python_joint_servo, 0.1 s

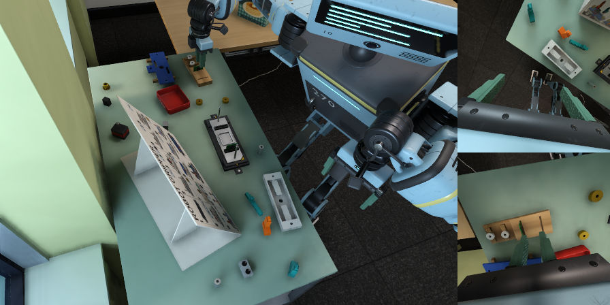R joints 127 114 -92 131 -89 93 32, 273 -505 84, 0 1 -100, 26 97 1, 23. L joints 131 50 -70 126 112 -108 81, 380 206 227, 0 0 -100, 0 -100 0, 110. Torso joints 330. Base. Camera 888 267 874, -43 -39 -81, -75 65 9
right.servo_j([2.224, 1.988, -1.599, 2.286, -1.556, 1.630, 0.562])
right.gripper.move(0.023)
left.servo_j([2.294, 0.869, -1.216, 2.208, 1.953, -1.880, 1.420])
left.gripper.move(0.110)
torso.move(0.330)
base.move(0.000, 0.000, 0.000)

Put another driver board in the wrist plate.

right.servo_j([2.199, 2.028, -1.616, 2.235, -1.584, 1.594, 0.468])
